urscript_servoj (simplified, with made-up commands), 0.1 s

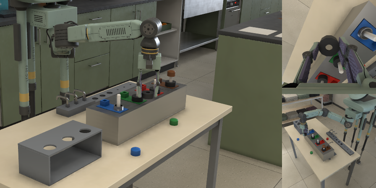R joints 51 109 -87 66 -73 100 75, 815 -170 186, 1 0 -100, -85 -53 -1, 46. Torso joints 597. Base. Camera 1715 -1606 753, -51 79 -32, 83 56 5
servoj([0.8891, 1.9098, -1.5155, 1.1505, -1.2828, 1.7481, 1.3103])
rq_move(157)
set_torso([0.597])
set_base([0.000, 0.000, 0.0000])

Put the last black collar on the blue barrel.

servoj([0.9976, 1.9276, -1.4388, 1.2211, -1.2774, 1.8096, 1.1467])
rq_move(176)
set_base([0.000, 0.000, -0.0001])
